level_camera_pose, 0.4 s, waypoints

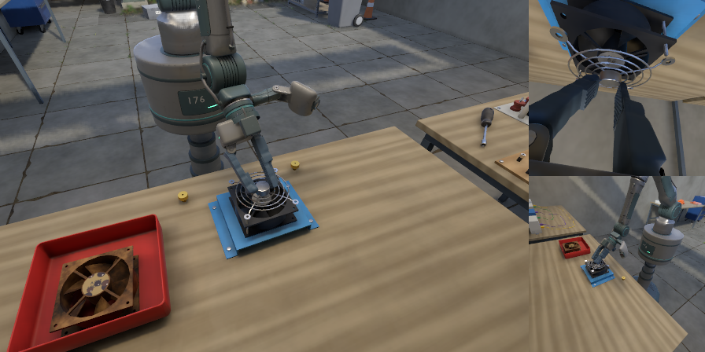R 14 396 400, 39 66 -64, 90 -13 41, 29. Camera 503, 0 68 73, 100 -1 0
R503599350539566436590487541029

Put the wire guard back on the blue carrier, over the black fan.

R503599350539566436590487542021
